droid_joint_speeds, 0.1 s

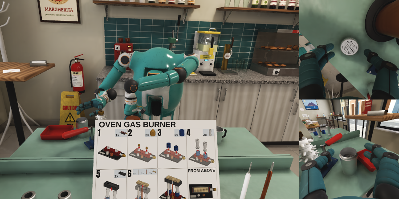R joints 19 36 -18 121 -26 -63 149, 554 -321 123, 95 -29 -15, -29 -96 0, 74, tips 0 -46 145, 12 45 147, -12 45 147. L joints 97 9 -77 45 -92 84 35, 539 -74 49, 2 1 -100, 93 -36 1, 74, tips 0 46 145, 12 -45 147, -12 -45 147. Torso joints 479. Base. Camera 1465 152 570, -93 -13 -35, -15 99 4

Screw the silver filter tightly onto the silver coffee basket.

[-0.06, -0.30, 0.06, -0.32, -0.26, 0.30, -0.02, 0.41, 0.000, 0.000, 0.000, 0.000, 0.000, 0.000, 0.000, 0.000, 0.000, -0.08, -0.17, -0.08, -0.25, -0.06, -0.09, -0.09, 0.41, 0.000, 0.000, 0.000, 0.000, 0.000, 0.000, 0.000, 0.000, 0.000, 0.002, 0.000, 0.000, 0.00]
